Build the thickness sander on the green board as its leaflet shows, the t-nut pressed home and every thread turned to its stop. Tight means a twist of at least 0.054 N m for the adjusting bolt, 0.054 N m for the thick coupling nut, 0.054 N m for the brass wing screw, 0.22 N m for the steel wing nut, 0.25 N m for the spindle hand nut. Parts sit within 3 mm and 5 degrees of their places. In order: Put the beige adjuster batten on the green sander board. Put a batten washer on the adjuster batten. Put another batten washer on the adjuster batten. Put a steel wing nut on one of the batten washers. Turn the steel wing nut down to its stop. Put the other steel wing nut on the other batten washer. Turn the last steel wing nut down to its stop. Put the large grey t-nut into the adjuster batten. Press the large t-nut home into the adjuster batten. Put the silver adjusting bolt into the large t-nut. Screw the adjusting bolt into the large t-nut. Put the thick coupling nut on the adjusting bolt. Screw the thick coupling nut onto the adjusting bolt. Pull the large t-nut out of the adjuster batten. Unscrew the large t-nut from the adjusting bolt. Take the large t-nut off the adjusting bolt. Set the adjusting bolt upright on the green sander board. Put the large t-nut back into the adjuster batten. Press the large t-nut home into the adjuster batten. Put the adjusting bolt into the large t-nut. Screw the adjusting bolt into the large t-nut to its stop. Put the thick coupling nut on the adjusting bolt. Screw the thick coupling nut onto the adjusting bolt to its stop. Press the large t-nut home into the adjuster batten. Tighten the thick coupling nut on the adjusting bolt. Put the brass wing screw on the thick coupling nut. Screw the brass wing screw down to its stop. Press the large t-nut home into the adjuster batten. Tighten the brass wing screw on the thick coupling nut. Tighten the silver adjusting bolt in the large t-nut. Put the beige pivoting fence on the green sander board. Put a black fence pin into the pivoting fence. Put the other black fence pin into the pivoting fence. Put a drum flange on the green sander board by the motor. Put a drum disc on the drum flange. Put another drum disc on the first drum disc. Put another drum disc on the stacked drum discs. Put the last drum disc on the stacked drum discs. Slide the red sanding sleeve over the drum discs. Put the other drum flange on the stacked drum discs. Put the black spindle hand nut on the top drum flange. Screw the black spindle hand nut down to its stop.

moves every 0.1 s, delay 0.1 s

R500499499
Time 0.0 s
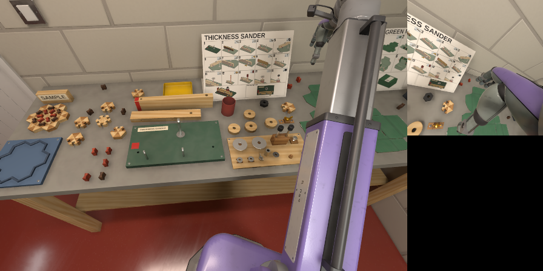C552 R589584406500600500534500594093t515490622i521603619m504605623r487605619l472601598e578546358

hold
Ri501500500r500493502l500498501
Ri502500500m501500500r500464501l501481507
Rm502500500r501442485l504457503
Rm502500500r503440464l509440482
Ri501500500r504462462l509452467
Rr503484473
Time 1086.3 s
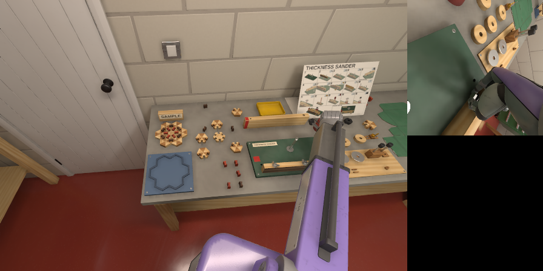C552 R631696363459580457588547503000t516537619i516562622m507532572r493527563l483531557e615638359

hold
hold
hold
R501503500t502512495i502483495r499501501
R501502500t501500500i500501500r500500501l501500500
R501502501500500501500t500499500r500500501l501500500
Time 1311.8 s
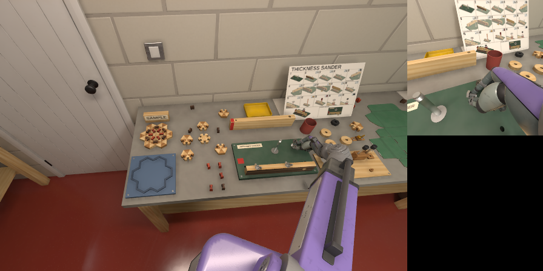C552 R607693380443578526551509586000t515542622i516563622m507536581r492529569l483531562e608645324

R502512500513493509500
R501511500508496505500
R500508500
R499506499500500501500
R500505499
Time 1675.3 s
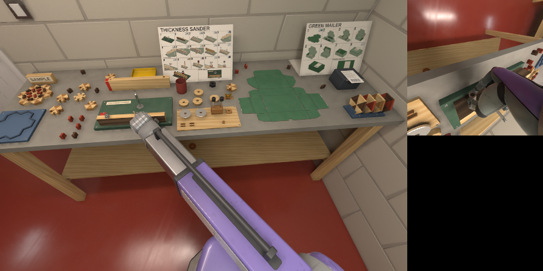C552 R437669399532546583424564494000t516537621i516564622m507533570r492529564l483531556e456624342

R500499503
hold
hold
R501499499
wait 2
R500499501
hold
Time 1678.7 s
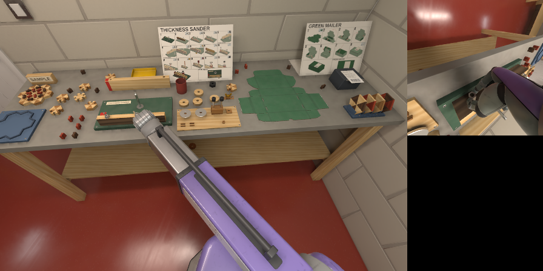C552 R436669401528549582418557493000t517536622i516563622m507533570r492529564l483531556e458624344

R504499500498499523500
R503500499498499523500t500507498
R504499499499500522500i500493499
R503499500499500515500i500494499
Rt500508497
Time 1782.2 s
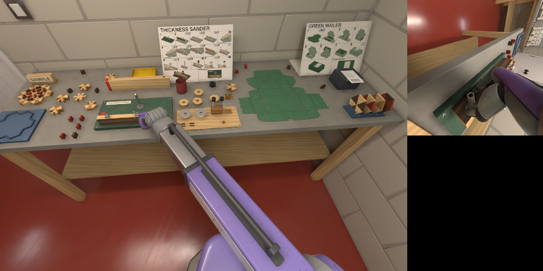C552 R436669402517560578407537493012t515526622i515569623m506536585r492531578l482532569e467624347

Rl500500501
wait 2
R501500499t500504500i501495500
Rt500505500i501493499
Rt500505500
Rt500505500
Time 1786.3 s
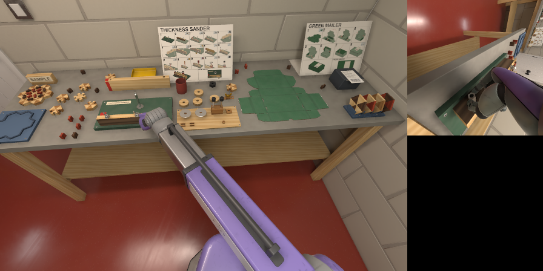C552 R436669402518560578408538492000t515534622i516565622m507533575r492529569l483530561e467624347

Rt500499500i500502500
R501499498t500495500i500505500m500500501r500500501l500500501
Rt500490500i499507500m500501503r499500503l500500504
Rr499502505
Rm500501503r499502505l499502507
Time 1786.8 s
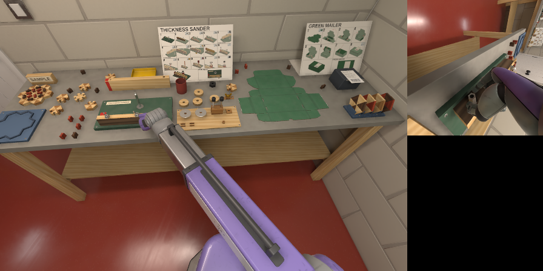C552 R436669401518560578408538492010t515527622i516571622m507533577r492529571l483530563e467624346

Rm500501503r500501503
Rm500501503r500501503
Rt501499501m500501503r500500502l500501502
Rt501504501m500502507l501501502
Rt500507500i500497500
Rt500507500i500493500
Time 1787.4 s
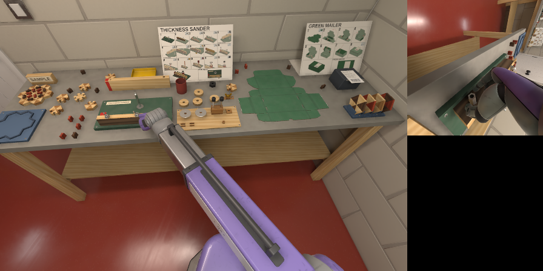C552 R436669401518560578408538492014t515525622i515573622m507536585r492531578l482532570e467624346

Rt500505500i501492500l500500501
Rt500504500i500493500
Rt500500499i500498500
Rt500505498i500499500m500499498r500500498l501500499
Rt500507498i500497499m500498496r500499496l501499496
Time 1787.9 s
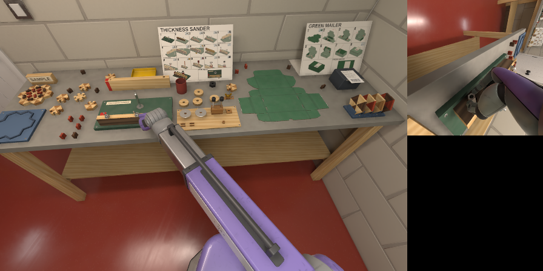C552 R436669401518560578408538492004t515531622i515564623m507536587r492531578l482532570e467624346

Rm500498496r500499496
Rm500498496r500499496l501499496
Ri501496500m500498496r500499496l501500496
Rm500498496r500499496
Rm500499496r500499496l501500497
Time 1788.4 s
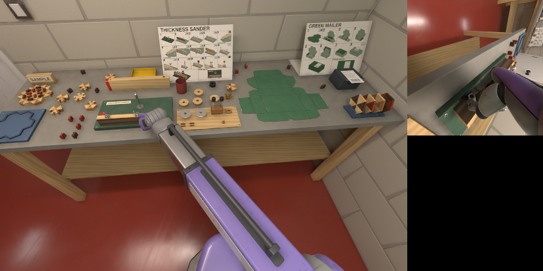C552 R436669401518560578408538493000t515535621i516564622m507533581r492530572l483531564e467624346

Rt500504499r500499496
R501499501t501506499i500495499m500500497r500500497
Rr500500497
R500499502m500500498
R500499502
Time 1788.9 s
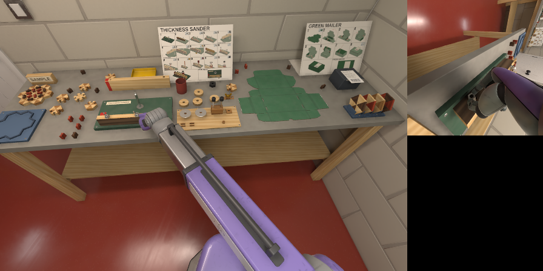C552 R436669402518560578408538492000t515536621i516564622m507533577r492529569l483531561e467624346

hold
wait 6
Rt500503499i501497499r500500499
Rt499500500i500501500r500500501
Rt500499500r499500500
Rt500499500r500500499
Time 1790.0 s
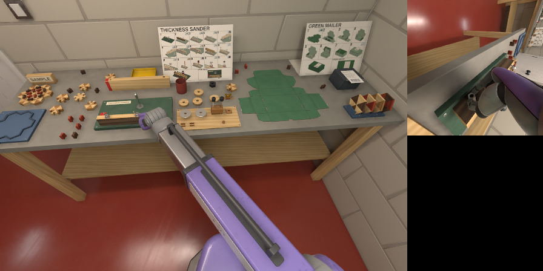C552 R436669402518560578408538492000t516535622i516564622m507533576r492529569l483531561e466624347

Rt500499500i500501500r500500499
R501499500t500499500
Rt500495500i500505500m500500501r499500500
Rt500492500i500506500m500501504r500501503l500500502
Rm500500506r499501506l499501504
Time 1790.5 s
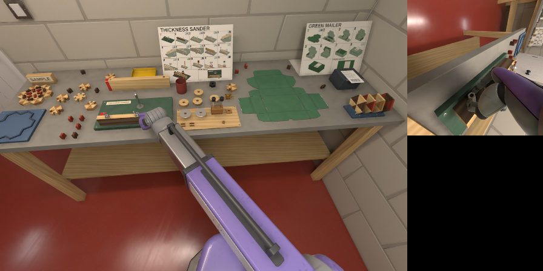C552 R436669402518560578408538492004t516531622i516568622m507533576r492529569l483531561e467624347

Ri499501500m500501506r500502507l499501505
Rt499498500m500501505l500501506
Rr500501503l500501505
R501499499t500499500m499501503l500501504
Rm499501502
Rm500501502
R501499499m500502501
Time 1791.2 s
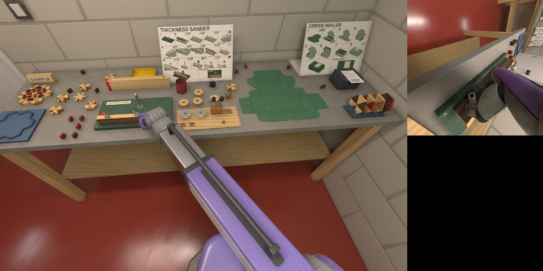C552 R436669402518560578408538492012t515525622i515570622m506535586r492531578l482533570e467624347

hold
Rm500501501
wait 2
Rt500503500i500501500
R500499499t500504500i500499500
R500499498
Ri500499500
R501499499i500499500
hold
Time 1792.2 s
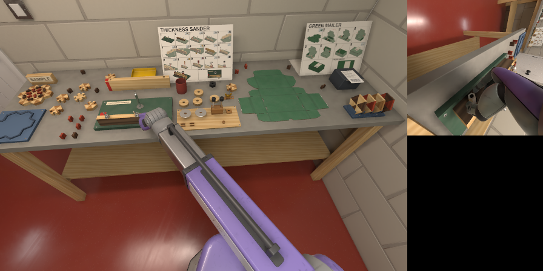C552 R436669402518560578408538492009t515529622i515569623m506536587r492531578l482533570e467625346

hold
Ri500499500
hold
hold
Ri500499500
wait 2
Ri500499500
Rt500503499m500500499
Rt500505499i500497500m500498496r500499496l501499497
Rt500500501i500501500m499500500r499500500l500500501
Rt500499500m500501501r500500501
Rt500497501i500501500m500501502
Ri500499500
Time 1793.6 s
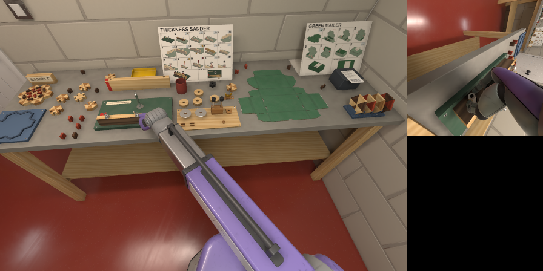C552 R436669402518560578408538492006t515530622i515567623m506536586r491531578l482532570e467625347

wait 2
Rt500504500i500498500
R501499500501500501500t500506500i501495499
Ri501495499
R501499499t500505500i501497500
Rt500502499i500502501r500500499l501500500
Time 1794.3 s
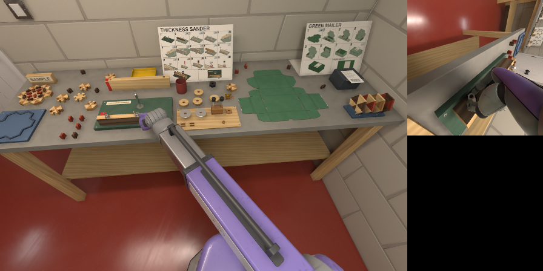C552 R436669402518559578407537493001t515533623i516563622m506536587r492531578l482532571e467625346

Rt500502498m500499498r500499497l501500498
Rt500504499i500498500m500499496r500499496l501499497
Rt500504499m500499496r500499496
Rm500499497r500499497l501500498
R501499500500500499500r500500497
Rl501500499
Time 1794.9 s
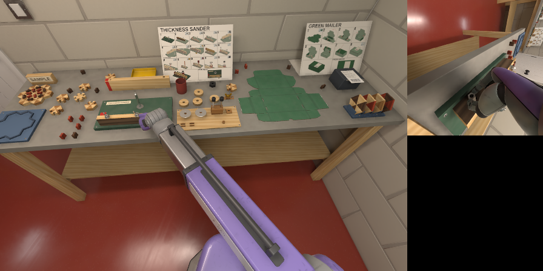C552 R436669402518559579407537493000t515535622i516564623m506535583r492530575l482531567e467625346

Rm500500499
hold
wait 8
R500499499
hold
hold
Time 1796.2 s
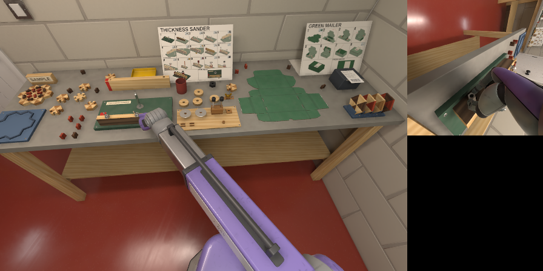C552 R436669402518559578408538493000t515535622i516564623m506535581r492530573l483531566e467625346

R500499500
hold
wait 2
R500500499
R499500499
hold
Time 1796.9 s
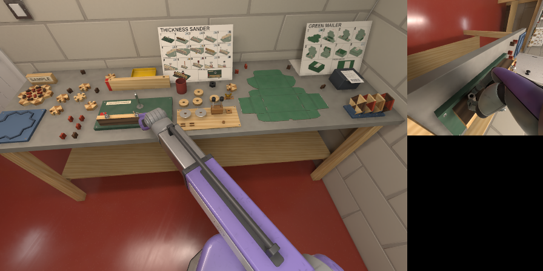C552 R436669402518559578408538493000t515535622i516564623m506535581r492530573l483531566e466625346

Rt501504499i500499500
hold
Rt501505499
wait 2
R500500500
R499500500
Ri500499500
hold
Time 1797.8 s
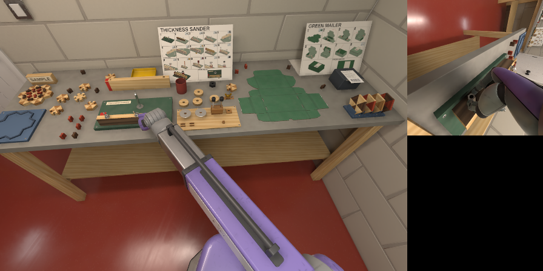C552 R435670402518559578408538493000t515534622i516563622m506535581r492530573l483531566e466625346

Rt501505499
hold
hold
R500500500
R499500500
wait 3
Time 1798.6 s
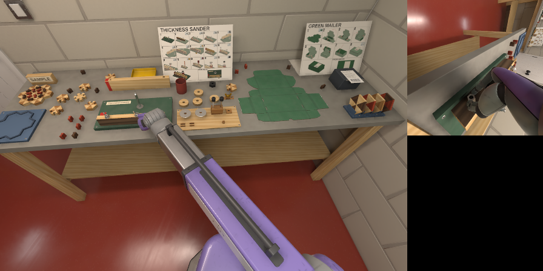C552 R435670402518559578408538493001t515532623i516563622m506535581r492530573l483531566e465625346

hold
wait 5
R503499500
R505498500
hold
Rt500504499i500498500
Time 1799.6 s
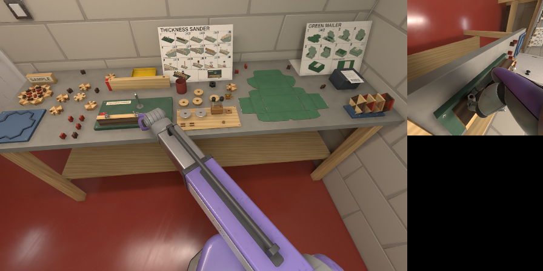C552 R436669402518559578408538493000t515534623i516563622m506535581r492530573l483531566e466625346

R502499500
hold
Ri500498500
hold
hold
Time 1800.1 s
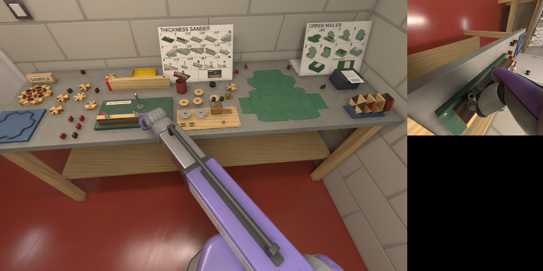C552 R436669402518559578408538493000t515535623i516564622m506535581r492530573l483531566e467625346

hold
R502498500
hold
hold
hold
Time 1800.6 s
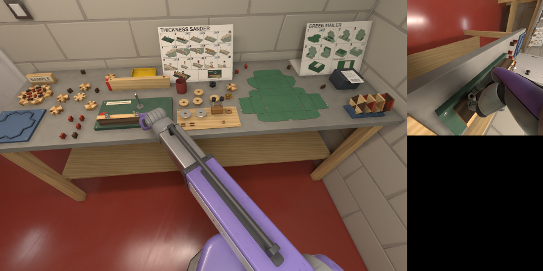C552 R437669402518559578408538493000t515535623i516564622m506535581r492530573l483531566e467624346

hold
hold
hold
R502499500
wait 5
R502499499
R502498499
R502498500
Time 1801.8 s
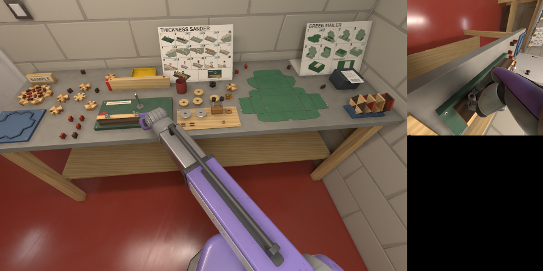C552 R437669402518559578408538493000t515535622i516564622m506535581r492530573l483531566e467624346

hold
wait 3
R502499500
R503499500
Rt500501499
hold
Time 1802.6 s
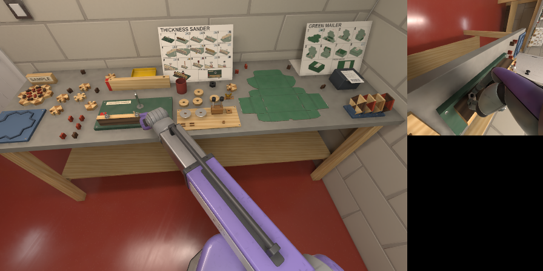C552 R437669402518559578408538493000t515536622i515565623m506535581r492530573l483531566e468624346

hold
Rt501502499
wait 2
R499500500
R497501499t500501500
R497501499
Ri500498500
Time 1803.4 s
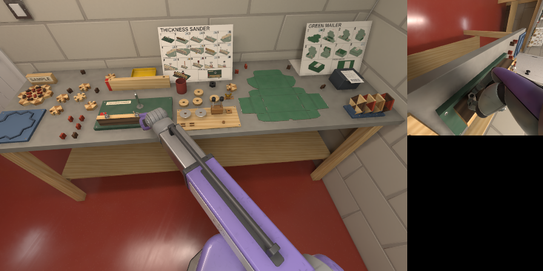C552 R437669402518559578408538493000t515536622i515565623m506535581r492530573l483531566e467624346

Rt500503499
hold
hold
R499498500
R498498500
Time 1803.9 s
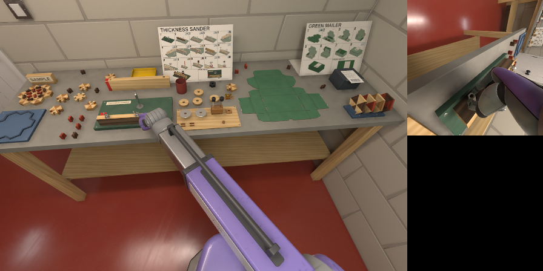C552 R436669402518559578408538493000t515535622i515565623m506535581r492530573l483531566e467625346

R498498499
hold
hold
hold
hold
Rt500502500i500499500
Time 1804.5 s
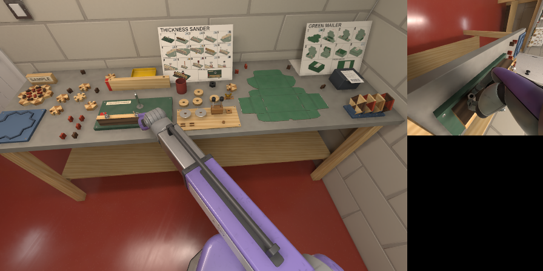C552 R436669402518559578408538493000t515535622i515564623m506535581r492530573l483531566e466624346

R501499500500500501500t500501500i500501500r500500501
Rt500499500r500501500
Ri500501500r500500499
Rt500499500i500501500r500500499
Rt500499500i500502500
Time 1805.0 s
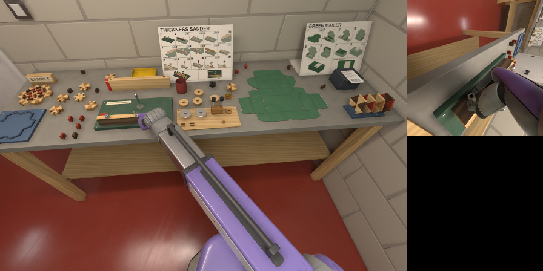C552 R436669402518559578407537493001t515534622i515565623m506535581r492531574l483531566e466624346

Rt500495500i499505501
Rt500493500m500501503r500500502l500501502
Ri500502500
Rm500501503r499501503l500501502
Rm500501502l500501502
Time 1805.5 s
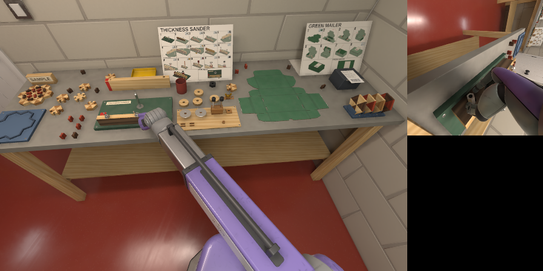C552 R436669402518559578407537493010t515527622i515569623m506536584r492531576l482532567e466624346

Rm500501502r499500502
Rm500500502r500500501l500500502
R501500499500500497500t500502500i500499500l500500502
R502500498500500493500t500504499r500500499
R502500498501500492500m500499497r500499497l501500499
R501499498501500495500t501500500m500501500r500500499l500500501
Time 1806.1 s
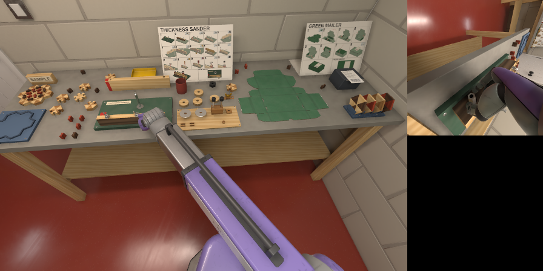C552 R436669401521558578410543493008t515529622i515568623m506536587r491531578l482532570e465624346

Rt500501500m500501500
Rt500501500i500499500m500499499r500500498l501500500
Rt500499500m500500501r500500501l500500501
Rt500502500m500499500r500500499l501500500
Ri500499500m500499499r500499498l501500499
Rt500500501m500500501r500500501l500501501
Rt500502501i500497500m500501501r500500501
Rt500504500i500496499
Rt500506500
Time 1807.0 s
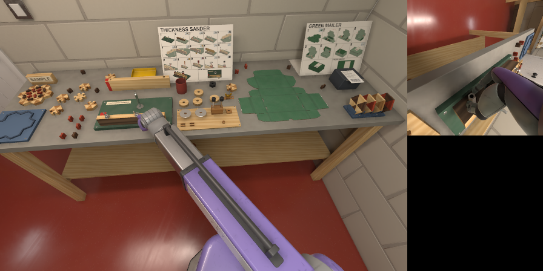C552 R436669401523557579411545493005t515531622i515566623m506536586r491531578l482532570e463624346

Rt500505500i500498500
Rt500501499i500503500
Rt500505497i500497499m500499498r500499497l501499499
Rt500508496i501491498m500498496r500499496l502499496
Rt501509497i501492499m500498496r500499496
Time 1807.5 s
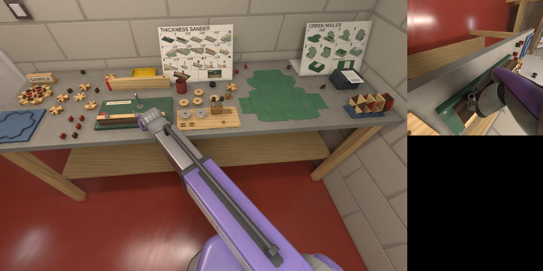C552 R436669401523557579411545493001t515535622i515565623m506536586r491531578l482532570e463624346

Rm500498496r500499496l502499496
Rm500498496r500499496l501499496
Rt501510497i501490498m500499496r500499496l501499496
Rm500499496r500499496l501500496
Rm500499496r500499496l501500496
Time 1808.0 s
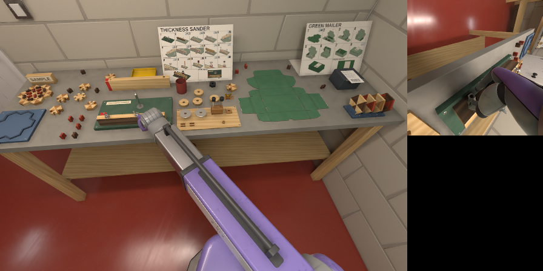C552 R436669401523557579411545493000t515537621i515564622m507533579r492529572l483531563e463624346

Rm500499496r500499496
Rm500499496r500499496l500500497
R501499499m500499496r500500496
R501499498t501508497i501492498m500500496r500500496
R500499498t501505499i501495499
R500499498t501504499i500496499m500501501r500501499l500500503
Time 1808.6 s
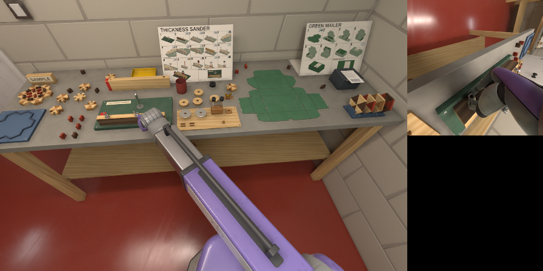C552 R436669401523557579411545493000t515537621i515564622m507532572r492528566l483531557e463624345

Rm500501504r500501501l500500504
Ri500497500m500501505r500501502l500500505
Rr499501502
hold
hold
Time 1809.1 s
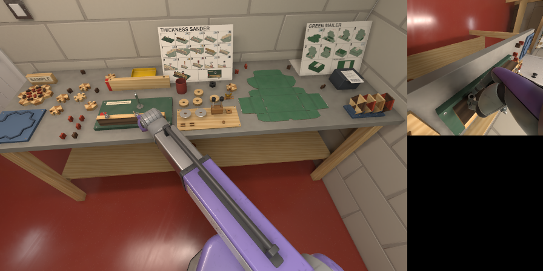C552 R436669401523557579411545493000t515536622i515564622m507533576r492530569l482531562e463624345

hold
R501499501
R501498502
R500498503
hold
R501499502t501505498i500496499m500500501l501501502
R502500502t501507498i501495499l501501501
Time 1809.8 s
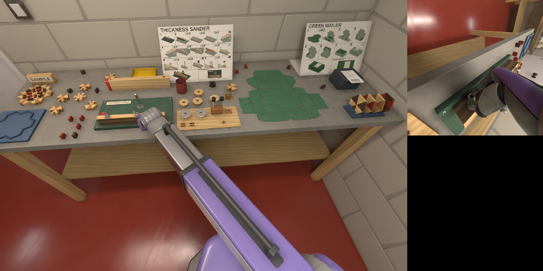C552 R436669401523557579411545493000t515536622i515564622m507533577r492530569l482531562e463624346

R501500502t501507498i501493499m500500499r500500498l501500500
R500500502t500508498i501492499m500499497r500499496l501500498
R500499502t500509497i501491498m500499496l501500497
R501499503t500510496i501491498m500499496r500500496l501500497
Rt500511496m500500496r500500496
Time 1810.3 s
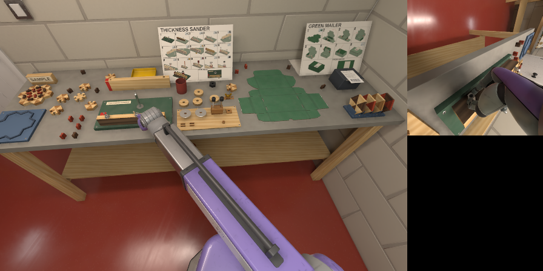C552 R436669402523557579411545493000t516536622i516564622m507533575r492529567l483531560e463624347

Rl501500499
Rt500510497m500500498l501500499
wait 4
Rt500505498i501495499
Rt500500499i500499500r500500501l500500501
Rt500499500i500501500r500500501l500500501
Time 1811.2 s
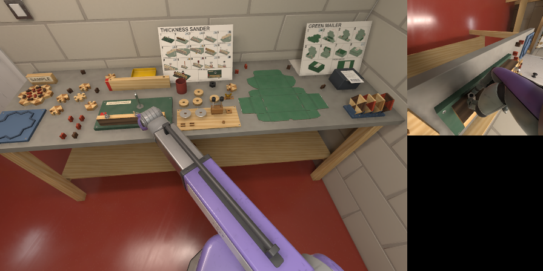C552 R436669402523557579411545493000t516536622i516564622m507533571r492529564l483531557e463624347

Rr500500499l501500500
Rt500499500i500501500r500500499l500500499
R500499499t500499500i500501500
Rt500495500i500505500m500500501r500500501l500500501
Rt499491500i499507500m500500503r499501507l500500502
